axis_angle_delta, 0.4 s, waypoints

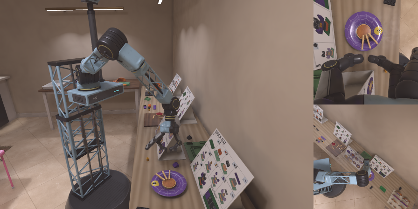R 709 -14 160, 12 -34 -93, -87 -48 6, 10, tips 0 -17 158, 30 124 157, 0 15 160, -30 125 157. Base. Camera 1153 -839 792, -50 80 -34, 85 53 -2

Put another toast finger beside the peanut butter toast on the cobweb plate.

position: -4.0 4.7 14.3; rotation: -0.68 -0.46 0.57 9.5; gripper: 0.9; thumb: 0.0 0.0 0.0; index: 0.0 0.0 0.0; middle: 0.0 0.0 0.0; ring: 0.0 0.1 -0.1
